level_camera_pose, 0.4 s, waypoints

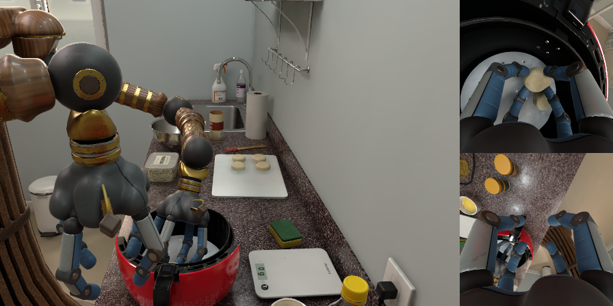R -168 369 419, 0 100 0, -93 0 36, 72, tips 0 -45 179, 46 0 179, 0 46 178, -46 0 179. L -132 593 684, -20 84 -51, -31 -54 -78, 48, tips 0 34 179, 34 0 179, 0 -33 179, -34 0 179. Base. Camera 1567, 1 40 92, 100 -2 0
R458592355500600500407500536072t500500500i500500500m500500500r500500500 L467648421480584449469446422048t500500500i500500500m500500500r500500500 B500500500

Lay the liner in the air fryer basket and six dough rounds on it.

L467649421481584449469446422066t500509500i508500500m500491500r492500500
